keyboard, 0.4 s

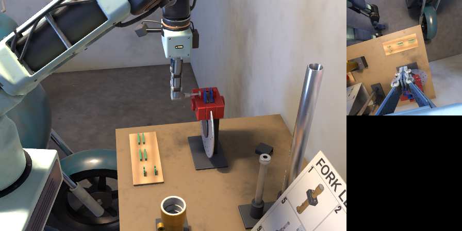R 2 598 898, -1 100 -1, -13 0 99, 0. Base. Camera 810, -1 60 80, 100 1 0

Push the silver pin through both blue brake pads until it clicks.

> d3 w1
